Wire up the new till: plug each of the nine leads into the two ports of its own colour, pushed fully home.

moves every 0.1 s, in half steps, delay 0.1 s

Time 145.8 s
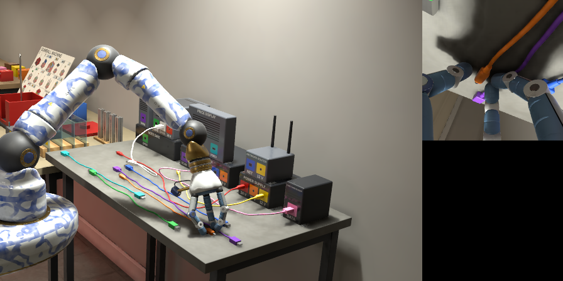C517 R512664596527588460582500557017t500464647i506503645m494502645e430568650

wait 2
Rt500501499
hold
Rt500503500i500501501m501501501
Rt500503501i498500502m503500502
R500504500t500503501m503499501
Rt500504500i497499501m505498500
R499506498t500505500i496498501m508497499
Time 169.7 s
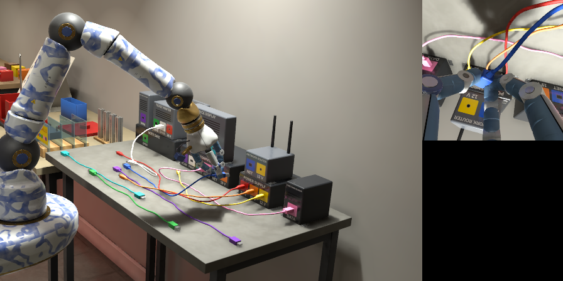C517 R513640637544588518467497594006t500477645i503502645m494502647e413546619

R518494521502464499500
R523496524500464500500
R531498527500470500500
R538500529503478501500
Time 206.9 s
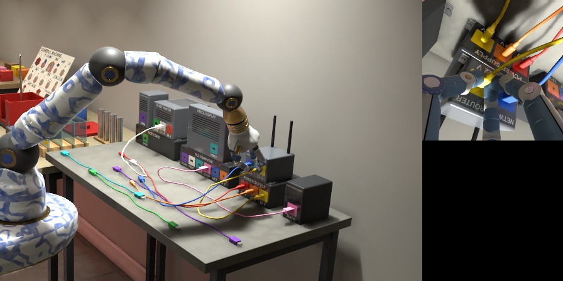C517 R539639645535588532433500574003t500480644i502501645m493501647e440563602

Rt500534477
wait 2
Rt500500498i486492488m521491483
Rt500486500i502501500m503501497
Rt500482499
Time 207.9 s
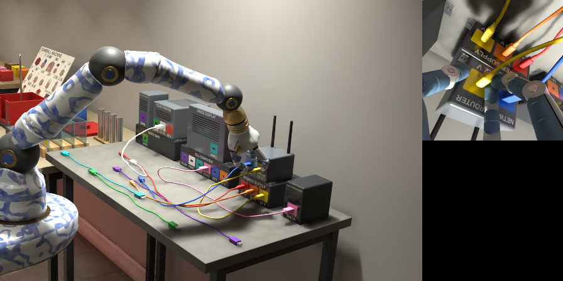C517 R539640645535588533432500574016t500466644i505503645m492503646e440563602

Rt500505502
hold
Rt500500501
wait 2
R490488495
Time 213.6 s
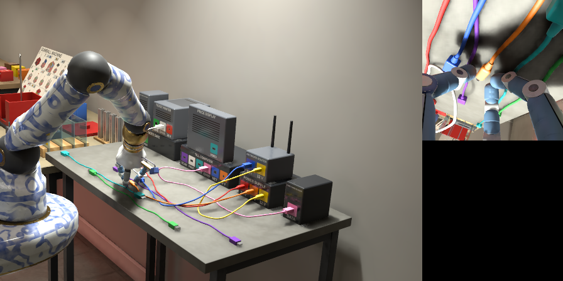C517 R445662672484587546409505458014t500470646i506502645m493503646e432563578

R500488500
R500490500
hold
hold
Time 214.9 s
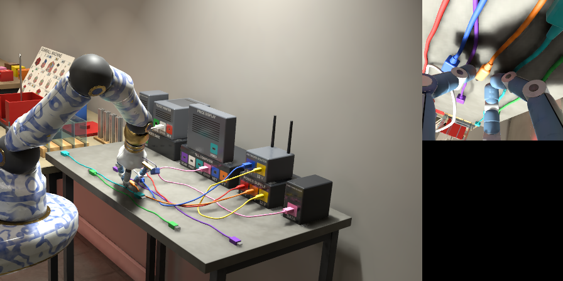C517 R445663672482587545410503457014t500470646i506502645m493503646e434565577

R500506500
R500506500
R500506500
R500500500i497500499
Rt500501500
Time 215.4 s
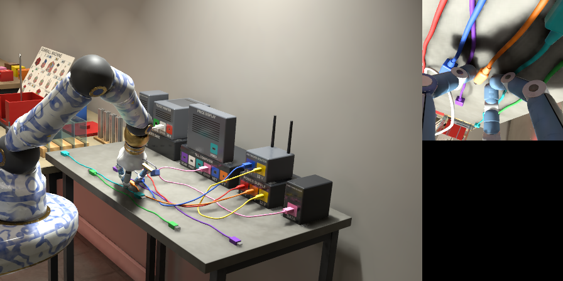C517 R445664671482587545410503457013t500469646i505502644m492502646e434565578

Ri498500500
Ri499500500
hold
Rt500499500
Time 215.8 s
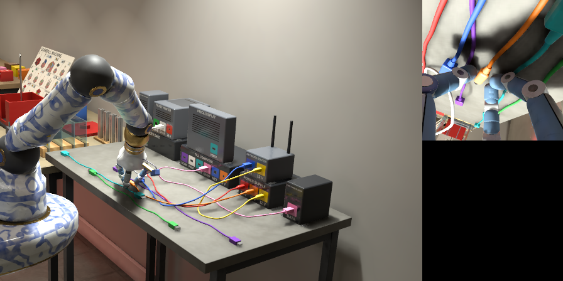C517 R445664671482587545410503457013t500470646i505502645m492503646e434565578

Rt500501500i501501502m502501500
Rt500504500i499500502m504500500
R500504500
R500506500t500504500i498499501m506499499
R500506500t500504500i497499501m507498499
Rt500504500
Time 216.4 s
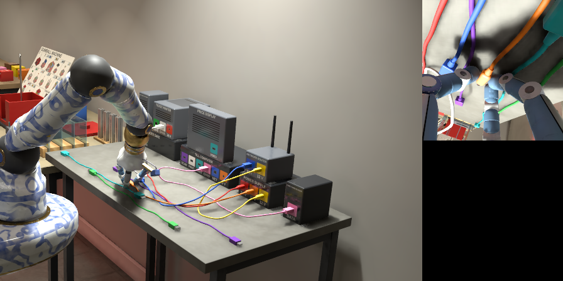C517 R445664671482587545410504457010t500474646i502501646m491503649e434565577

Rt500505500m509497498
Rt500513495i485492489m522490485
Rt500528485i470483469m538480464
R501492502t500539472i460478445m547476439
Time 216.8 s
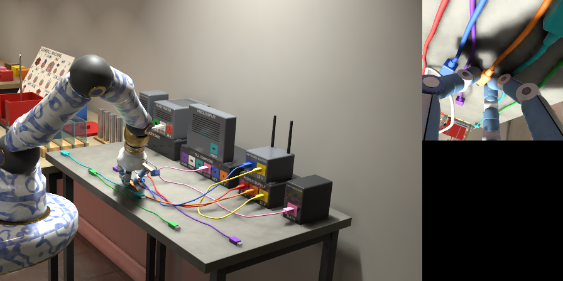C517 R445664671482587546410504457006t500477646i502499646m492500648e434565577

R502472499499504503500t500538474i460479447m546478442
R516458498500514500500t500533479i463479456m544479450
R530456500500524500500t500527485i468481466m541481460
R542464498501532502500t500526486i469482468m540482462
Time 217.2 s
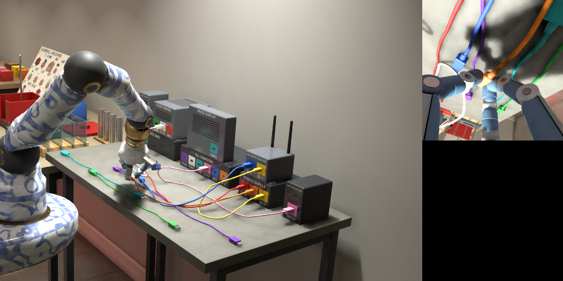C517 R449656671486587547406504466004t500479644i500500645m492500648e429561576

R551474495501536502500
R554480491500536500500
R556486491500538500500
R557490488500538500500
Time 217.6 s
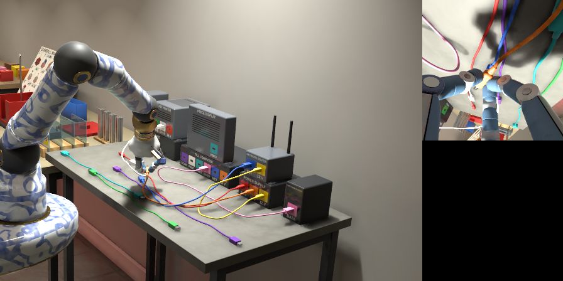C517 R461652669499587549400502493004t500479645i500500645m492500648e424557578

R558492490500536500500t500528484i467481464m541481458
R557494488500538500500t500526486i469482468m540482462
R560494489500538500500
R558492490500538500500t500528484i467481465m541481459
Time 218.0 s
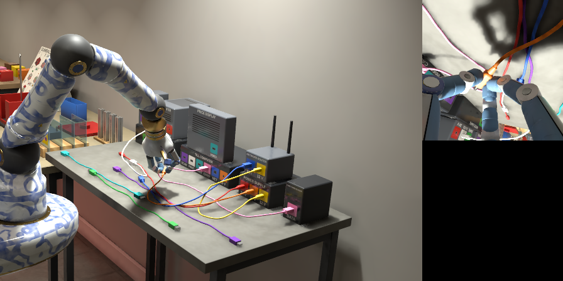C517 R474650667511587547402501521004t500479645i500500645m492500648e422554583

R559492492502538499500t500526486i469482468m540482462
R558492496502538499500i469482467m540482461
R559492500500538500500t500528484i467481465m542481459
R559492505499538498500t500531481i465479458m544479452
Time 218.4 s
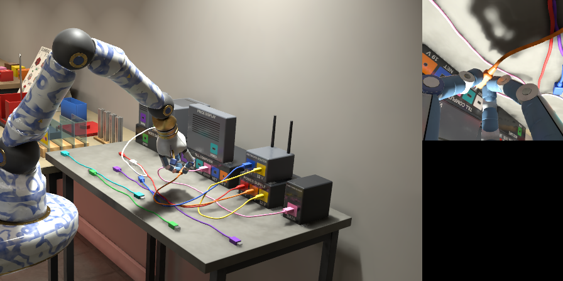C517 R488649666523587543412500548004t500479645i500500645m492500648e422551591

R558492507501538497500t500535477i462478452m546478445
R558494514502538499500t500536475i461477448m547478441
R559500522502536499500
R551518524500530500500i462477449
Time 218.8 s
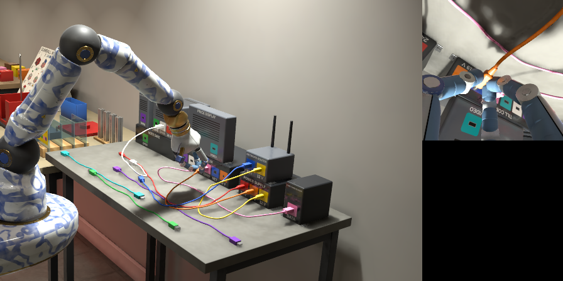C517 R501649669534587535429499570004t500480644i499501644m492500648e425551602

R543534521500522500500t500535476
R529540515499512498500
R516538509499504498500
R504524505
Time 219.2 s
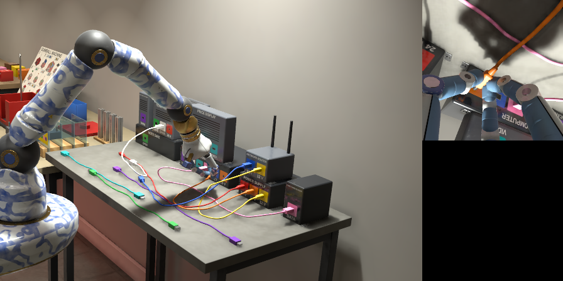C517 R508657672537587531437500578004t500480644i499501644m492500648e431555610

R501508502t500532480i464479456m545479449
Rt500527485i468481466m541481460
Rt500525486i470482468m540482462
R500500500
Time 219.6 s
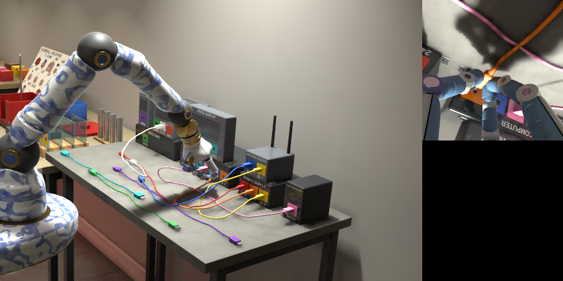C517 R508658672538587531437500578004t500479644i499501645m491500648e432556610

R503498503497498503500t500526486
R507498508496498506500
R508500510494498508500
R505498509493496509500
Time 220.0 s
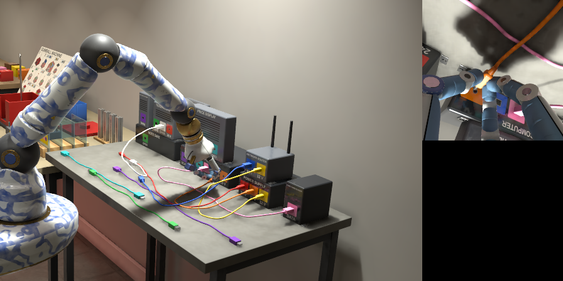C517 R509658673534590529436500577004t500479645i500500645m491500648e434557611

R505498509493496509500
R508498510494496508500
R508500510494496508500
R510498509494498506500
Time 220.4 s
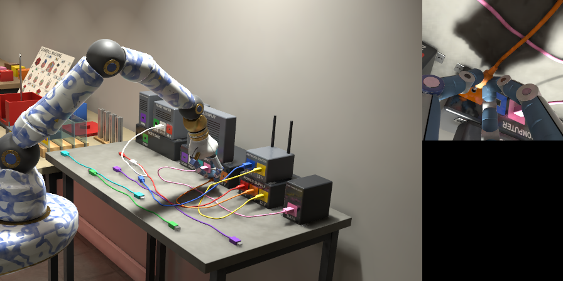C517 R510658675527593525433499575004t500479645i500500645m491500648e438561612

R510498509495498504500
R509500507
R506502504502500499500
R506502504503500497500
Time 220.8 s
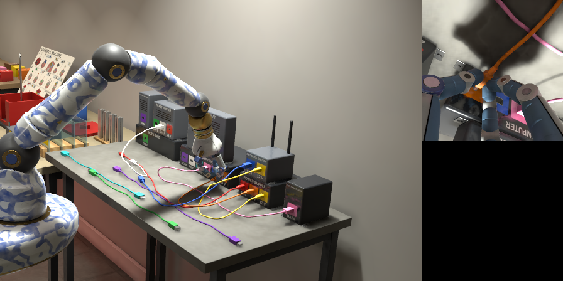C517 R512658677525594524433499574004t500479645i500500645m491500648e440563614

R505502502504500494500
R503502503504500494500
Rt500530483i466480462m543480455
R503500501501500497500t500533479i463478455m545478448
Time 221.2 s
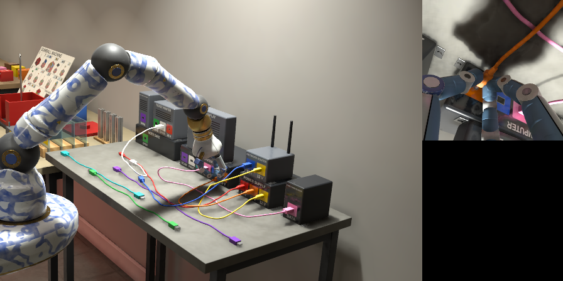C517 R512659678528593526433500574004t500479645i500501645m492500648e440562613

Rt500536475i461477448m547477441
hold
R502498499i462477449
Rt500535476
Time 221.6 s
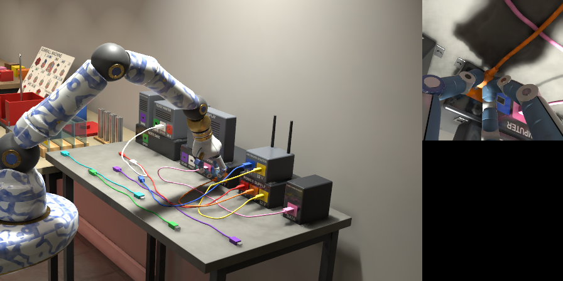C517 R512659678528592526433500574004t500480644i499501644m491500648e439562614

hold
hold
hold
hold
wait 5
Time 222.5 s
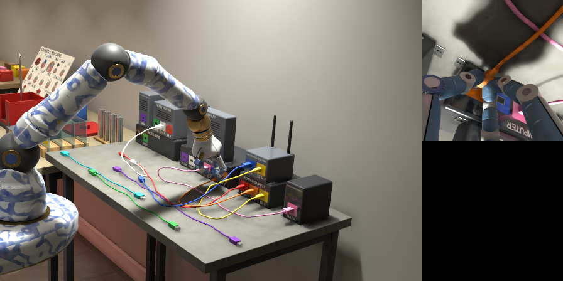C517 R512659678528592526432500574004t500480644i499501644m491500648e439562613

hold
hold
hold
hold
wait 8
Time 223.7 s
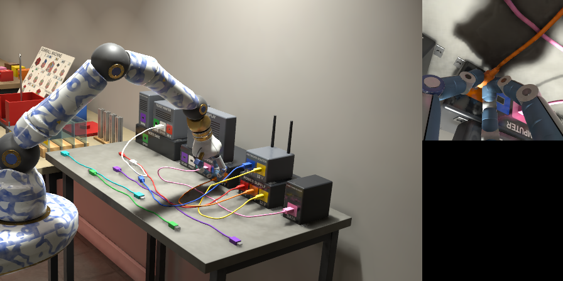C517 R512659678528592526432500574004t500480644i499501644m491500648e439562613

hold
hold
hold
hold
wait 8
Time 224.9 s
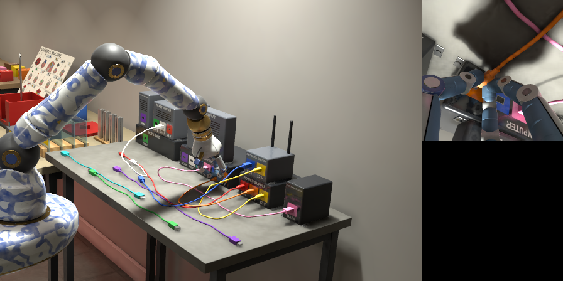C517 R512659678528592526432500574004t500480644i499501644m491500648e439562613

hold
hold
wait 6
R504498499503502497500
R506496498506502492500
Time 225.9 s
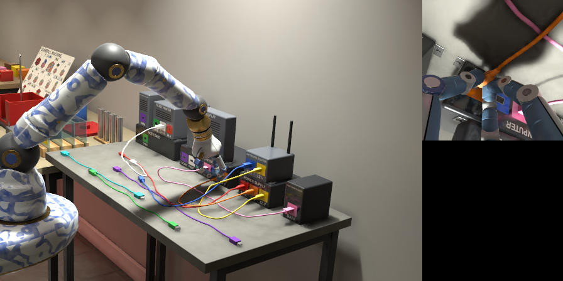C517 R512659678528592527432500574004t500480644i499501644m491500648e439562613

R506494498509500488500
R506492498509500488500
R506492498509500488500i463476450
R505492496509502488500
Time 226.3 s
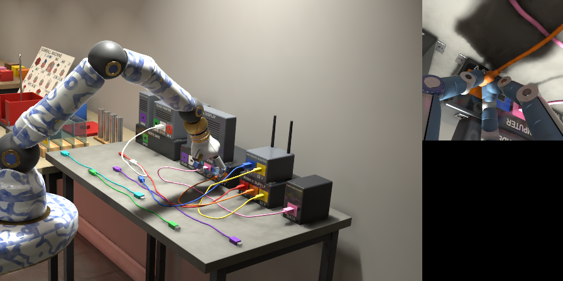C517 R513658678535588532432500574005t500480644i498502644m491500648e437560612

R505492496506502492500
R504492499
hold
hold
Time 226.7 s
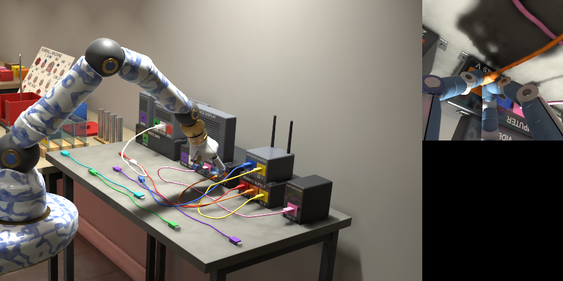C517 R513658678538586534433500574005t500481644i498502644m491500649e436559612

R508494497502492495500
R509494497506486492500
R512496498506486492500
R515496501504488492500
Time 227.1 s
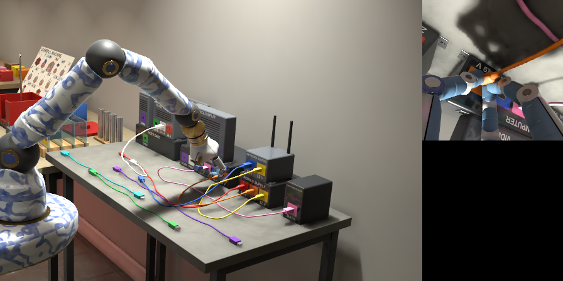C517 R513658678538584538428501569005t500481644i498502644m491500649e438561607

R516496503
R517496507503498497500
R519496510
R518498509
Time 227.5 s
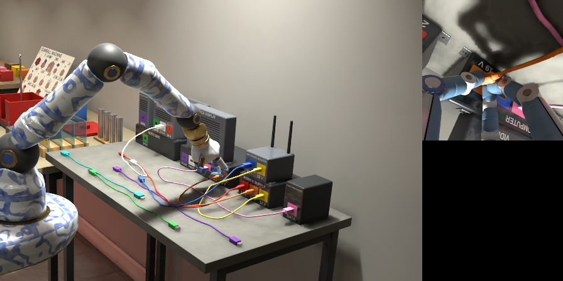C517 R515658678537583541425501566004t500481644i498502644m491500649e440562606

hold
hold
R512496504
R506496500
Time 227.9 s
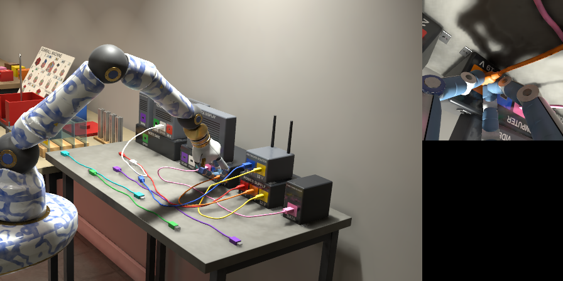C517 R515658678537583541425501566004t500481644i498502644m492501649e440562606

hold
hold
R507494502t500518489i473481470m539482462
Rt500484500i505499500m509503494
Rt500479498i506500500m502511498
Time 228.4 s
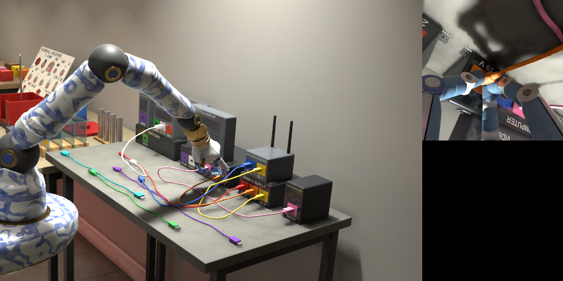C517 R514658678537583541425501566005t500480644i498502644m491500649e439562606

Rt500480497m504505496
Rt500489499m505504495
Rt500504501m507498493
Rt500509502m509495491
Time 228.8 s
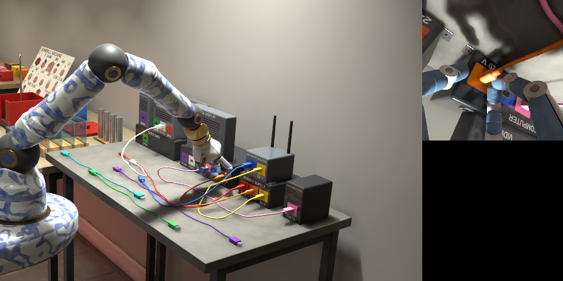C517 R515657679538583542425501566022t500460642i506505645m494506645e439562606

Rt500509502m511491491
Rt500508501m512488493
Rt500513499m505495499
Rt500518497m502498501
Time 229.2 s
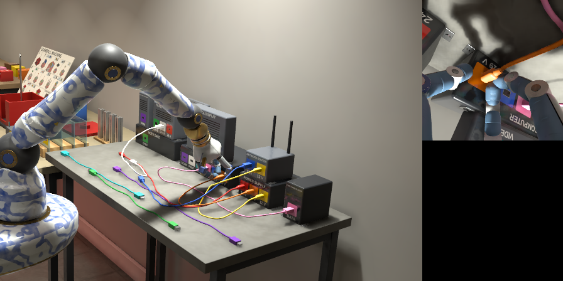C517 R515657678538583541425501566016t500465645i508505646m497502642e439562606

Rt500522494m500498502
R498502501t500524491m500496502
R489492498t500525488i494493496m500493501
R475480494501494502500t500524486i491487493m501491499
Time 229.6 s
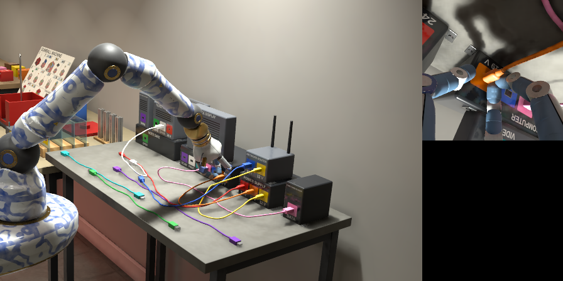C517 R516657678539583541425502567017t500469646i507508647m495505646e438561605

R458476494498486501500t500504495i491488493m503494497
R446482496496476501500t500483508i496497498m503501498
R436490499497470503500t500479511i498501500m504504498
R432494501497466503500t500483508i499503500
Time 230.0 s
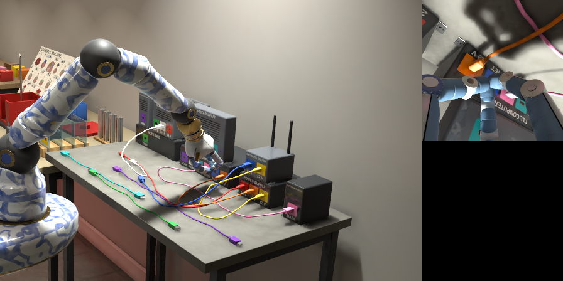C517 R505652677533583545417502556006t500480641i505499644m493497646e434558598

R431498503497464503500t500490504
R430500506497464503500m504502498
R429500504497464503500i498500499
R429500504497464503500
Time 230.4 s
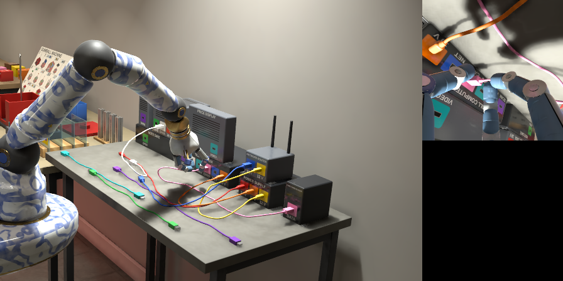C517 R490651678519585550406502533015t500467647i506503645m493501645e433559590

R429500504497464503500m503501499
R431498503497464503500
R431500503497464503500
R430500506497464503500
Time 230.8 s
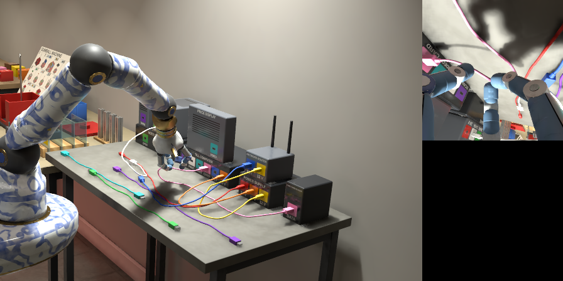C517 R474651679505586551400501507016t500466647i506503645m493501645e433561584

R430498506496464501500
R432500505496466501500
R440502504496470501500
R450506503498474501500
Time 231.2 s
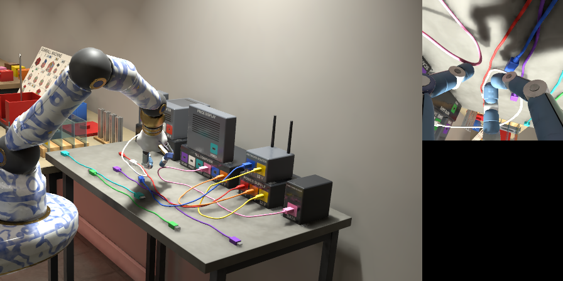C517 R459651680492587548402501481016t500466647i506503645m493502645e433562582

R469516502499484503500
R487526500499492503500
R496518501
hold
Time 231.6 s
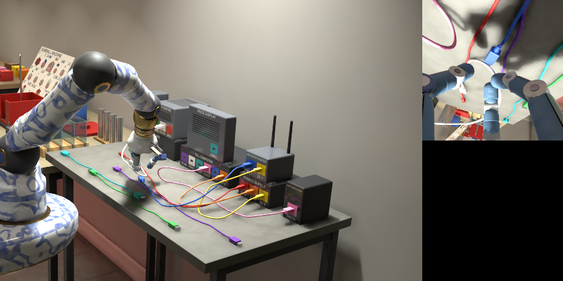C517 R453655680486587546404500471016t500466647i506503645m493502645e436564582

hold
hold
Rt500502500
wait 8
R500502500501500497500
R499508503502500495500
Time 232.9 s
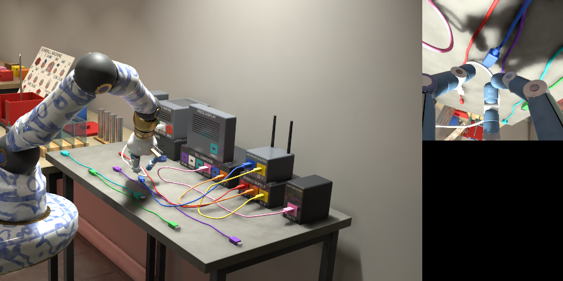C517 R453655680486587546404500471014t500468647i506503645m493502645e436564582

R495510504502498495500
R495510504502498495500
R497508503502498493500
R495508504502498493500
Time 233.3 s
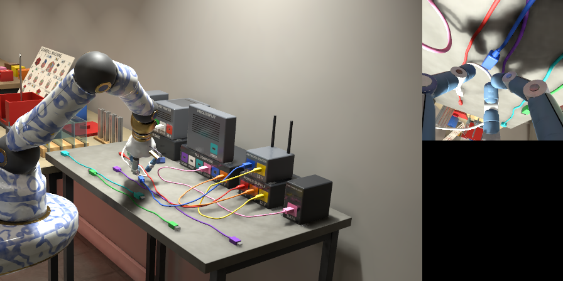C517 R452657681489587548405505470014t500468647i506503645m493502645e435563583

R495510504502498493500
R497510503502498495500
R497510503502498495500
R495508504502498493500
